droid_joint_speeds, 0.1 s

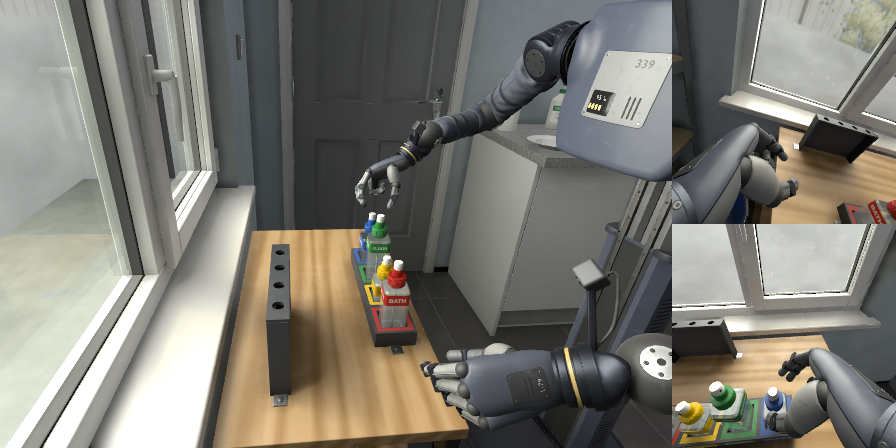R joints -25 55 -1 127 24 -45 83, 433 -292 181, 27 52 -81, 86 -50 -4, 52, tips 15 13 124, 24 80 125, 6 80 125, -10 41 63, -21 39 59. L joints 39 66 -74 100 7 -1 125, 532 223 178, 16 -80 -57, -98 -19 0, 16, tips 15 -25 124, 15 -69 125, 6 -43 74, -10 -40 66, -22 -39 60. Torso joints 777. Camera 776 546 556, -25 -86 -44, -97 26 3

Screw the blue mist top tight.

[0.22, 0.61, -0.31, -0.21, 0.68, 0.44, -0.52, 0.46, 0.000, 0.000, 0.000, 0.000, 0.000, 0.000, 0.000, 0.000, 0.000, 0.000, 0.000, 0.009, 0.000, 0.000, 0.000, 0.01, 0.00, -0.01, -0.01, 0.00, 0.01, 0.00, 0.84, 0.000, 0.000, 0.000, 0.000, 0.000, 0.000, 0.000, 0.000, 0.000, 0.000, 0.000, 0.000, 0.000, 0.000, 0.000, 0.000]
